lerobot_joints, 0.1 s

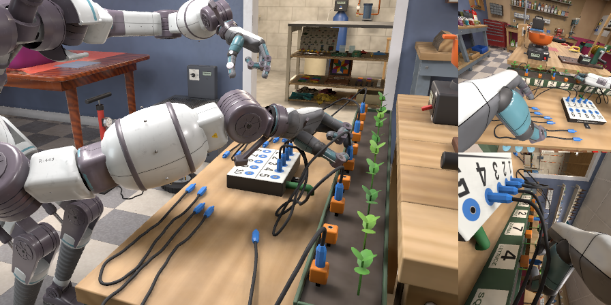R joints 91 27 -47 80 63 -29 -71, 1032 -49 107, 89 5 -44, 5 97 22, 18, tips 24 31 135, 25 85 135, 9 54 92. L joints 93 82 -52 126 69 -48 80, 692 286 193, 18 -62 -76, -96 -28 0, 50, tips 21 -9 153, 21 -106 154, 8 -54 93. Torso joints 283. Base. Camera 1084 -857 409, -35 86 -37, 93 37 0
{"right_j1.pos": 91.1, "right_j2.pos": 27.1, "right_j3.pos": -47.2, "right_j4.pos": 79.9, "right_j5.pos": 62.6, "right_j6.pos": -28.9, "right_j7.pos": -71.4, "right_grip.pos": 15, "right_thumb_x.pos": 24.5, "right_thumb_y.pos": 31.2, "right_thumb_z.pos": 134.8, "right_index_x.pos": 25.4, "right_index_y.pos": 84.7, "right_index_z.pos": 134.8, "right_middle_x.pos": 8.6, "right_middle_y.pos": 53.7, "right_middle_z.pos": 92.0, "left_j1.pos": 93.0, "left_j2.pos": 81.7, "left_j3.pos": -52.1, "left_j4.pos": 126.4, "left_j5.pos": 69.2, "left_j6.pos": -47.7, "left_j7.pos": 80.4, "left_grip.pos": 42, "left_thumb_x.pos": 21.3, "left_thumb_y.pos": -9.4, "left_thumb_z.pos": 153.4, "left_index_x.pos": 21.2, "left_index_y.pos": -106.0, "left_index_z.pos": 154.4, "left_middle_x.pos": 8.2, "left_middle_y.pos": -54.2, "left_middle_z.pos": 92.9, "t1.pos": 283.2, "forward.pos": 0.0, "left.pos": 0.0, "turn_left.pos": 0.0}

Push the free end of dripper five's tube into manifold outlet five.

{"right_j1.pos": 90.5, "right_j2.pos": 27.9, "right_j3.pos": -46.6, "right_j4.pos": 82.4, "right_j5.pos": 60.6, "right_j6.pos": -29.9, "right_j7.pos": -69.0, "right_grip.pos": 14, "right_thumb_x.pos": 24.5, "right_thumb_y.pos": 32.2, "right_thumb_z.pos": 133.3, "right_index_x.pos": 25.3, "right_index_y.pos": 84.4, "right_index_z.pos": 134.6, "right_middle_x.pos": 8.6, "right_middle_y.pos": 53.8, "right_middle_z.pos": 92.5, "left_j1.pos": 93.0, "left_j2.pos": 81.7, "left_j3.pos": -52.1, "left_j4.pos": 126.4, "left_j5.pos": 69.1, "left_j6.pos": -47.7, "left_j7.pos": 80.4, "left_grip.pos": 42, "left_thumb_x.pos": 21.9, "left_thumb_y.pos": -9.6, "left_thumb_z.pos": 153.2, "left_index_x.pos": 21.3, "left_index_y.pos": -106.1, "left_index_z.pos": 154.4, "left_middle_x.pos": 8.1, "left_middle_y.pos": -53.7, "left_middle_z.pos": 92.5, "t1.pos": 283.3, "forward.pos": 0.0, "left.pos": 0.0, "turn_left.pos": 0.0}
